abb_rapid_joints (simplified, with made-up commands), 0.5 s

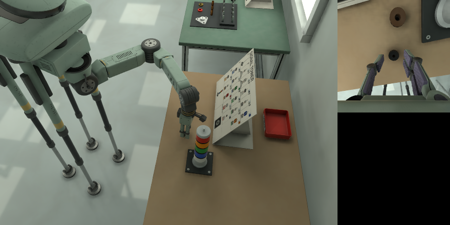R joints -68 89 87 106 90 93 -46, 697 125 43, 0 0 -100, 14 -99 0, 50. Torso joints 617. Base. Camera 1019 -577 1147, -32 53 -78, 87 49 -2
MoveAbsJ [-68.2,89.0,87.3,106.4,89.9,92.7,-46.4], v10, fine, tool0;
g_MoveTo 49.8;
Set_torso [616.9];
Set_base [0.0,0.0,0.0];

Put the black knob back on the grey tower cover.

MoveAbsJ [-68.2,87.8,89.3,106.4,91.7,91.3,-46.3], v50, fine, tool0;
g_MoveTo 23.8;
Set_base [-0.2,-0.1,0.0];
